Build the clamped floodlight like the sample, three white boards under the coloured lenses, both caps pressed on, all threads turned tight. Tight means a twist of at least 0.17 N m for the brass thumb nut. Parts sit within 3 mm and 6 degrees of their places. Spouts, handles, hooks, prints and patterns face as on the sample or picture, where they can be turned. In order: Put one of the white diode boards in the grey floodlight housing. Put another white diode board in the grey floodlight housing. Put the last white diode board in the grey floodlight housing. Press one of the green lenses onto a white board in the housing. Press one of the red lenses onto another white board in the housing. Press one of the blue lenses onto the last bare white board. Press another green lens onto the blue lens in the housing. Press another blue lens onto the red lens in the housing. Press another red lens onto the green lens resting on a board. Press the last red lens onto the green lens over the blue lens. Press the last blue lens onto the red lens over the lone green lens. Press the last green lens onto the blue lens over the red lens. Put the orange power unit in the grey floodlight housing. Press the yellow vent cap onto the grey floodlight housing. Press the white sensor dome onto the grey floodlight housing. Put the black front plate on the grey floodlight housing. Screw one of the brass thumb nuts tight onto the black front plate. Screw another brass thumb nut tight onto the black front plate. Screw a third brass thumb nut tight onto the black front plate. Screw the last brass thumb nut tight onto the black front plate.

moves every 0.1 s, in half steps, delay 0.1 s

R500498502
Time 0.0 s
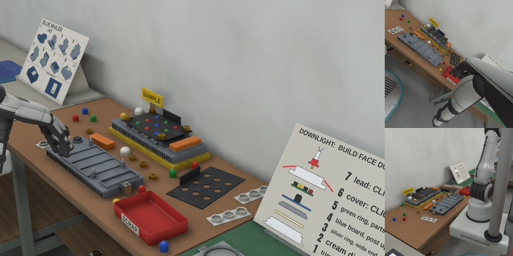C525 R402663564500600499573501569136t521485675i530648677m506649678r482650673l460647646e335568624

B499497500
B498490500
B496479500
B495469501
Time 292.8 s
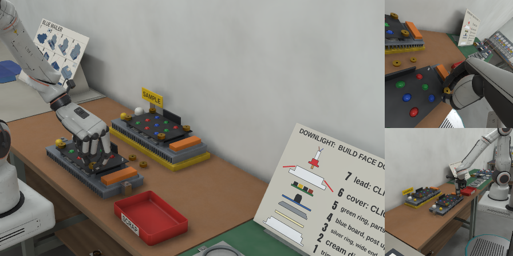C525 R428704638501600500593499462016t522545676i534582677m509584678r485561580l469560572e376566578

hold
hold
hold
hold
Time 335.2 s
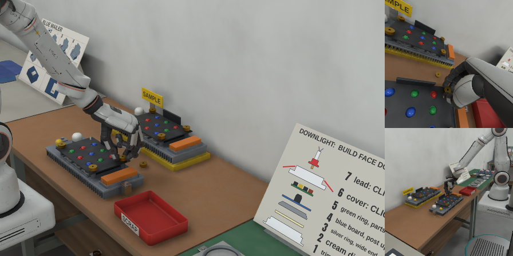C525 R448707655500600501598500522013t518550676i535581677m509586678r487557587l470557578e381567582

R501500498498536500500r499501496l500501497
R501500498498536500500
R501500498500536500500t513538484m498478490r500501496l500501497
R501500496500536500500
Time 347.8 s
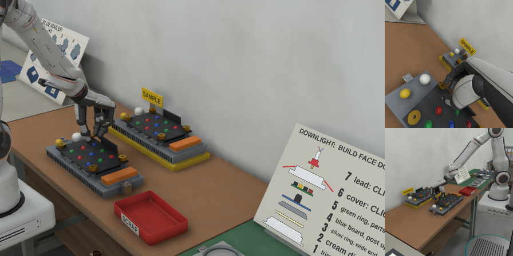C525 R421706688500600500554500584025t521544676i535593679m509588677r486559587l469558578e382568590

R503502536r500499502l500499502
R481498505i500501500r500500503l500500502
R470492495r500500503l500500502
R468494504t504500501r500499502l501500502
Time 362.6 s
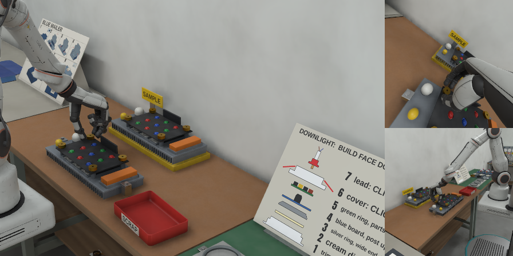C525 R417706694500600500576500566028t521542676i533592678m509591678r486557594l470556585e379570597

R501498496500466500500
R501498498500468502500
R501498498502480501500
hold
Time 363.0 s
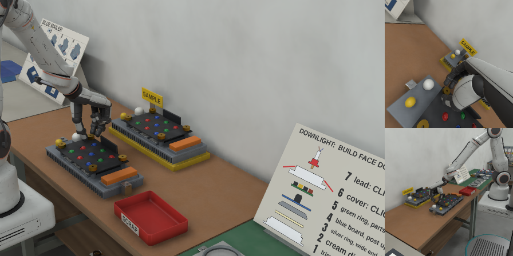C525 R417706694501600500556500583028t521542676i533592678m509591678r486557594l470556585e381569594

hold
R502496500
hold
R501498498500500500500
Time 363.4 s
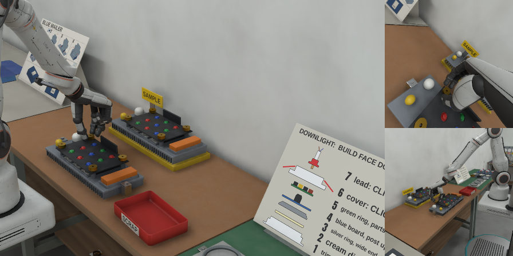C525 R417706694500600501554499584028t521542676i533592678m509591678r486557594l470556585e381569593

hold
hold
hold
hold
R497502497498502500500t501503501i500496500m500495500
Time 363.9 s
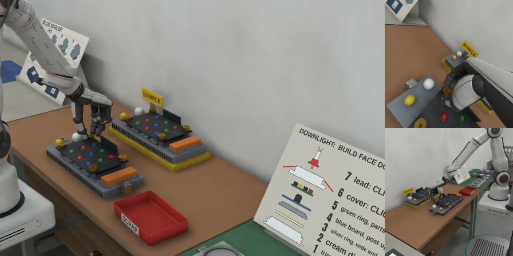C525 R417706694500600501554499584028t521542676i533592678m509591678r486557594l470556585e381569593

R497506497498504500500i500495500
R498504499500506500500t501504500m500494500
R500500498500508500500t500505500i500495500m500494500
R500500498500510500500t500506500i500495500m499500500
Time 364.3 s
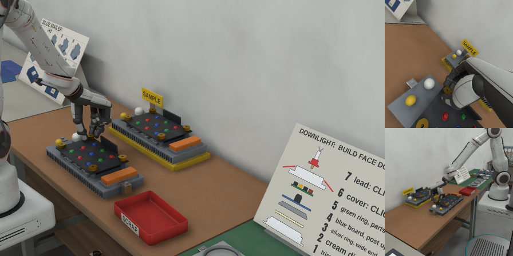C525 R417707693500600500557500582021t521545677i533587678m509587679r486557594l470556585e381569594

R500500498500510500500t500500499i500495500
R500502498500514500500t501503499i500499500m500497499
R500502498500520500500t502517495i499493497m500489496r500501498l500500498
R500500498500526500500t504532490i498487495m499482493r500500496l500500496
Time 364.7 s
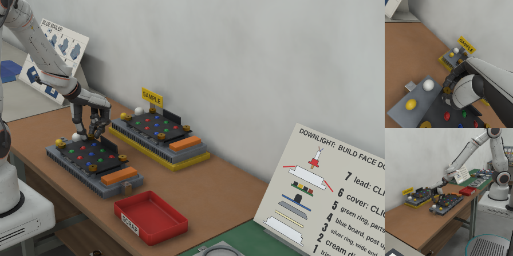C525 R417707694500600500564500576018t520545677i534584678m509587679r486557594l470556585e381570595

R500500498500530500500t506542483i497481492m498477489r500500496l501500496
R500500498500532498500r500500496l501501496
R500500498500532500500i496482493r500500496l501501496
R500500500500532500500r500500496
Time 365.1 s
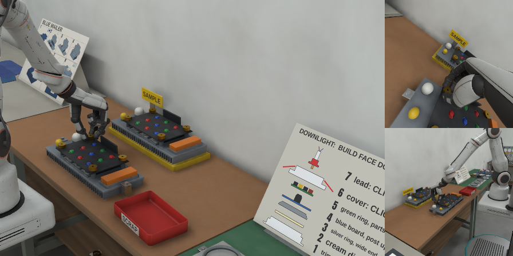C525 R416707693500600500580500560012t518550676i535581677m507585678r486557589l470556580e379570597

R501500498498530500500r500501496l500501497
R501500498498524500500t511539484r499501496l500501497
R501500496500516500500
R501500496500512500500t514539484r499501496l500501497
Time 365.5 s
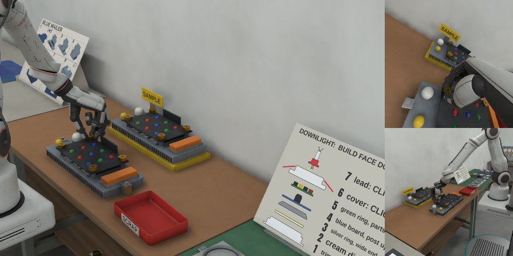C525 R416707694500600500590500544011t514550676i535580677m507585678r486558584l470558576e378572601

R501500496500512500500
R501500496498512500500
R501500496498512500500t516539483m500477489r500502498l500501499
R500498498500498500500
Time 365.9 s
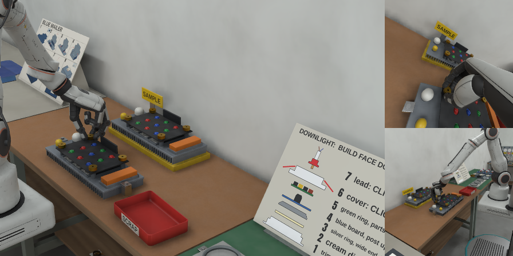C525 R417707694501600500593500537011t514550676i535579677m508586678r486558581l469559573e378572603

hold
Rt517539483i495484493r500502499
hold
Rt518539483i495483493
Rt514530489i497487495m499482492
Rt505511498i499496499m500494498
R501496498t500499500i500501500m500501500r500499500
Rt500499500
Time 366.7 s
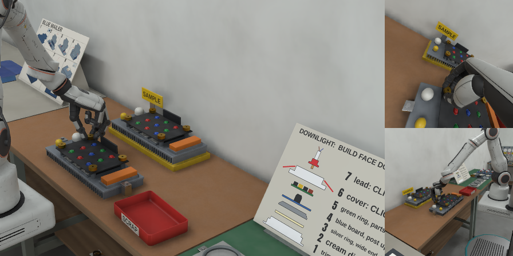C525 R416707694501600500592499539012t514549676i534580677m508586679r486561579l469560572e378572603

Rt501498500i500502500m500501500
Rt501498500i500502500m500502500
Rt502494500i500506500m500505500r500500502l500499502
Rt505494500i500509500m501506499r500499502l500500504
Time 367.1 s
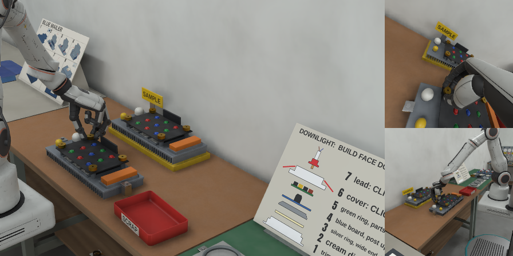C525 R416707694501600500592499539018t514546676i535583677m508589679r486560579l469560572e378572602

Rt506496500i499509500m501503499r500498509l500498505
R500496498i499505500m501499499r500498506l501497508
Ri499501501
Rt501501501i500499501m500498500r500500503l501500504
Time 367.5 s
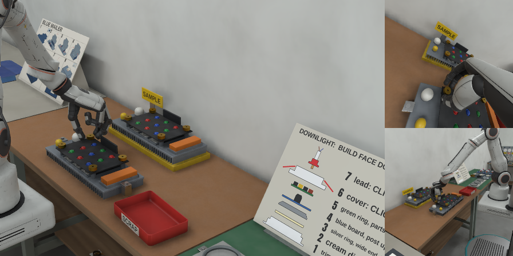C525 R417706694501600500592500538030t520541676i534592677m509593678r486558587l469557578e378572602

Rl501500503
Rt501501500r500500503
R501490498r499500503
R501478498r499500503
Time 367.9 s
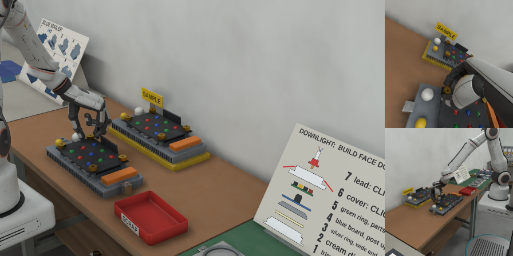C525 R416706694501600500592499538028t521542677i534591678m509591678r486558590l470556583e378572602

R501460498502504500500r500500503l500499501
R501442498500508500500t500497500i500503500m500503500r500499502
R502420501500514502500t500491500i500508500m500508500
R503408505500518502500t500490500i500509500m500509500
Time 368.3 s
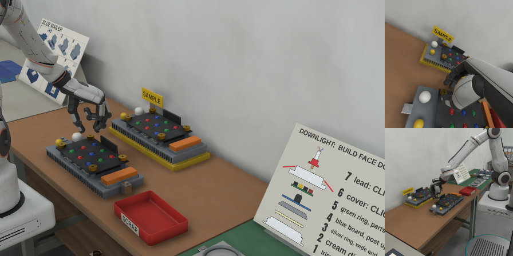C525 R417698694501600500593499536028t521542676i534592678m509592678r486557593l469555585e377570598

R507404511500520500500
R509412520498520500500
R512434532499518502500
R515460537498514500500
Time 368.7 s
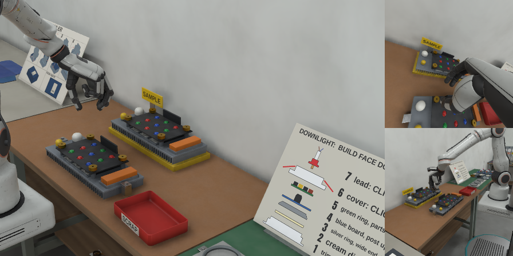C525 R418679697501600501598499521047t521532676i534601678m509600678r486557594l469555585e376569593

R512490526498508500500
R507506513500504500500
hold
R501502498
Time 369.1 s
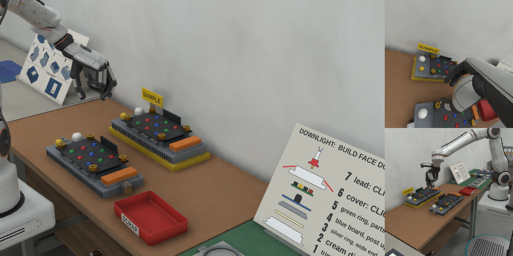C525 R420674703500600500599500514047t521532676i534601678m509601678r486557594l469555585e377571599

hold
hold
hold
hold
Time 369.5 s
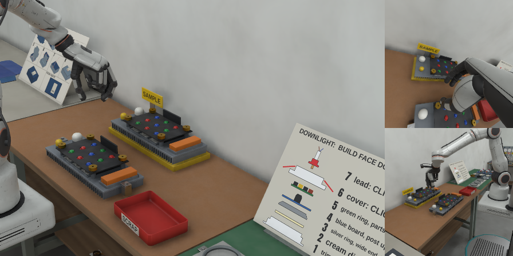C525 R421675703500600500599500514047t521532676i534601678m509601678r486557594l469555585e377571599

hold
hold
hold
hold
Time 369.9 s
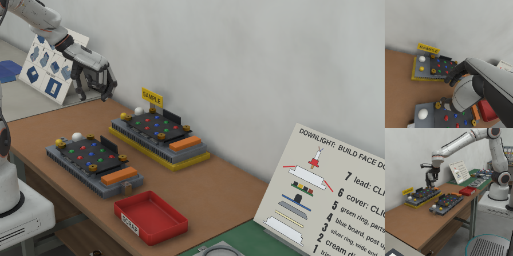C525 R421675703500600500599500514047t521532676i534601678m509601678r486557594l469555585e377571599

done
